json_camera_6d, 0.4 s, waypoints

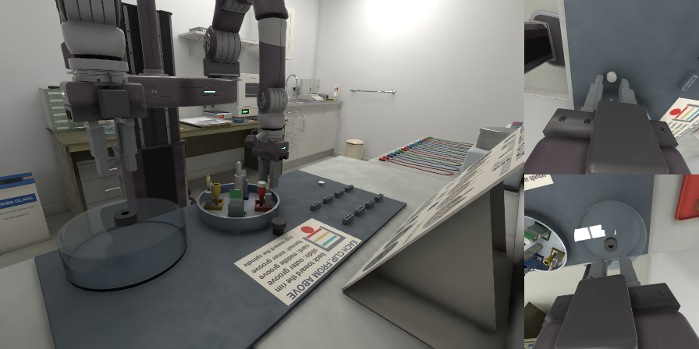R -231 -16 402, -3 94 34, -70 22 -68, 28. L 19 20 726, -3 94 34, 71 26 -66, 31. Base. Camera 1129, 3 -94 -34
{"right": {"position": [-0.231, -0.016, 0.402], "rotation": [0.712, 0.261, -0.652, -0.701, 0.219, -0.679], "gripper": 0.028}, "left": {"position": [0.019, 0.020, 0.726], "rotation": [0.708, -0.217, 0.672, 0.706, 0.261, -0.659], "gripper": 0.031}, "base": [0.000, 0.000, 0.000]}

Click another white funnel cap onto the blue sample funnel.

{"right": {"position": [-0.230, -0.015, 0.401], "rotation": [0.712, 0.261, -0.651, -0.701, 0.219, -0.679], "gripper": 0.028}, "left": {"position": [0.018, 0.036, 0.732], "rotation": [0.702, -0.219, 0.678, 0.712, 0.254, -0.655], "gripper": 0.031}, "base": [0.000, 0.000, 0.000]}
